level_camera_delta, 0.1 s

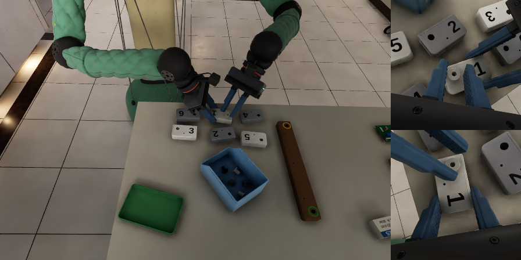R 78 551 478, 57 82 -9, -15 0 -99, 41. L 124 524 466, -44 74 -51, -77 -1 64, 24. Camera 569, 3 80 60, 100 -4 0

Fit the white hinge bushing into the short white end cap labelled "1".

R500500500500500500490 L500500500500499500500
